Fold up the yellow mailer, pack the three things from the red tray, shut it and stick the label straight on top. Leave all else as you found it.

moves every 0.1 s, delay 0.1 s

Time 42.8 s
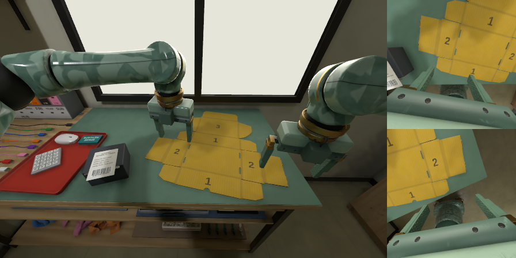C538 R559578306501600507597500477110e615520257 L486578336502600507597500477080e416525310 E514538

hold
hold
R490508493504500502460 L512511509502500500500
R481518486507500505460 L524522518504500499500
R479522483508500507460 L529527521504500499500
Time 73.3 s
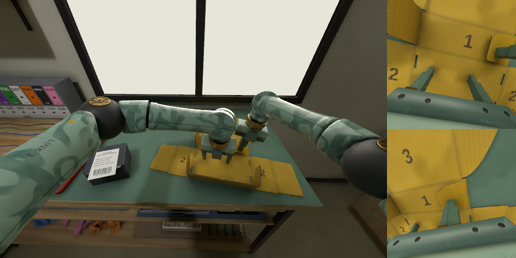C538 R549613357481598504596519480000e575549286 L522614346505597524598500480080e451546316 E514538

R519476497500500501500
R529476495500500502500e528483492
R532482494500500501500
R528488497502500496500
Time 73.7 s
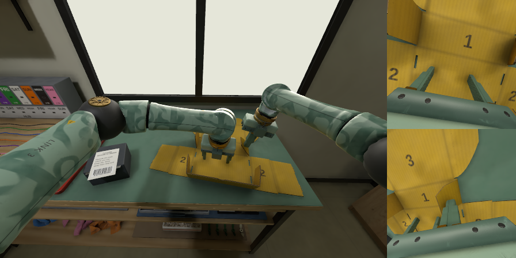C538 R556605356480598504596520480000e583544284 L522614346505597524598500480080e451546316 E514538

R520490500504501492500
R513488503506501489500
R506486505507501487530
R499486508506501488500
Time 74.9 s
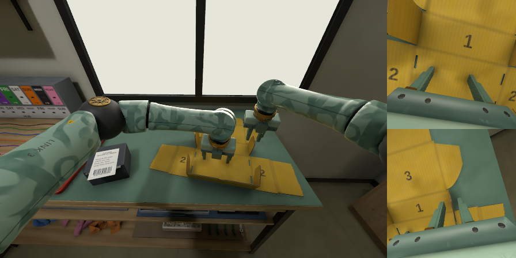C538 R561603361503599517598500479030e582540284 L522614346505597524598500480080e451546316 E514538

hold
hold
R500500501500500500497
hold
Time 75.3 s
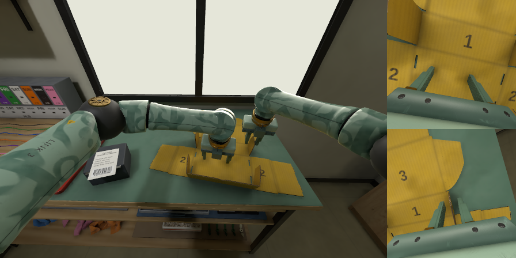C538 R561606361503599517598500479030e581542284 L522614346505597524598500480080e451546316 E514538

R500501501500500500497
R500501501500500500497
R500501500500500500497
R500500500500500500497
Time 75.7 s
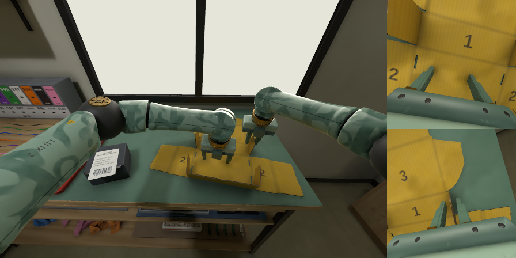C538 R561606361503598517598500479024e581542284 L522614346505597524598500480080e451546316 E514538

R500500501500500500497
R500501501500500500497
R500501501500500500497
R500501501500500500497
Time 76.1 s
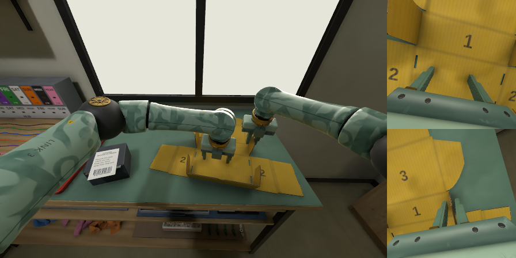C538 R561606361504598517598500479018e581542284 L522614346505597524598500480080e451546316 E514538

R500501500499500500497
R500501500499500500497
R500500501500500500497
R500500501500500500497
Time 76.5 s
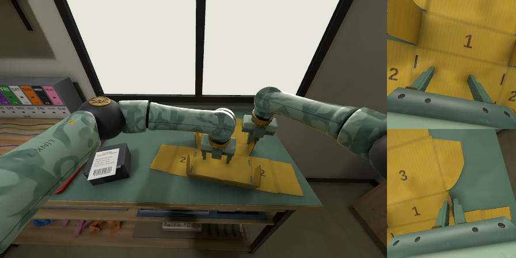C538 R561606361504599517598500479012e581542284 L522614346505597524598500480080e451546316 E514538

hold
R501501501500500500497
hold
hold
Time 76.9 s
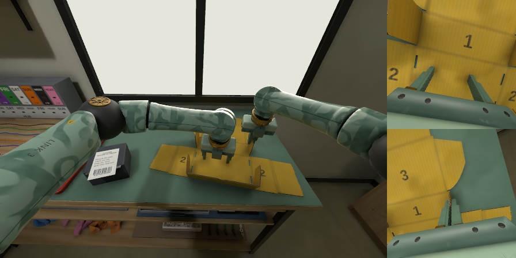C538 R560606361503599517598500479003e581542284 L522614346505597524598500480080e451546316 E514538

hold
R502501501500500499497
hold
R501501501
R501501501500500499507
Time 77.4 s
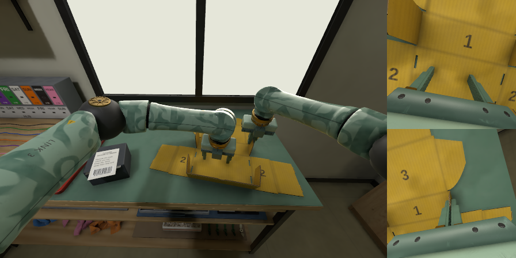C538 R560606361503599517598501479002e581542284 L522614346505597524598500480080e451546316 E514538

hold
hold
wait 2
R501496496501500499500
R500492490502501499500e516484494
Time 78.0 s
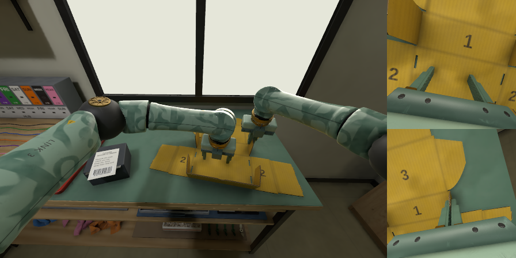C538 R560606361503599517598500479003e581542284 L522614346505597524598500480080e451546316 E514538

R498488483502500499500
R496486477502499499500
R494489474501499499500
R493493472501499500500 L498510502
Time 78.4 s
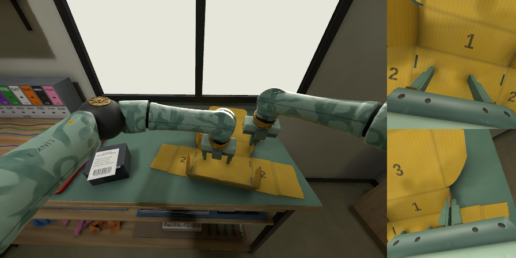C538 R560603355505597522598500478003e590535280 L522614345505597523598500478080e450546316 E514538

R491499472501499500507
R491505472501498500500
R491513473501498500500
R492519476501498501500
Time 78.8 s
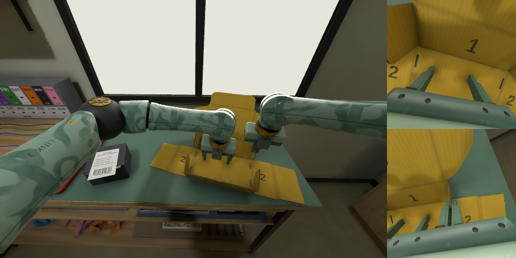C538 R558602344507596527597499478004e598530276 L522615345505597523598500479080e451547316 E514538

R494524484
R497527492499499500500
R498527499500499500500
R499526502
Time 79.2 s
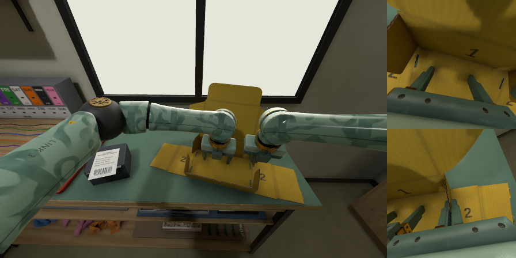C538 R556608338507595531598500478004e601532275 L522615346505597524598500479080e451547317 E514538

R500523504500499500500
R500520505
R500514504500499500500
hold
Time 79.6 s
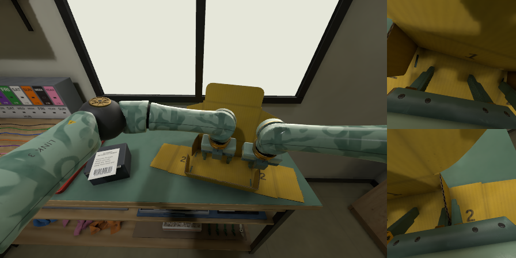C538 R556614338507595532598500478003e601536275 L522614346505597524598500480080e451547316 E514538

R500512503500499499507
hold
hold
hold
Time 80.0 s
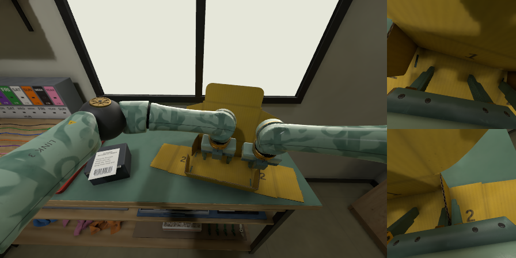C538 R556614338507594532598500479003e601536275 L522615346505597524598500480080e451547317 E514538

hold
R500508502
R500504501 L499511502
R500501500500500500500 L499512502
R500499498501501500500
R499498496502502499500
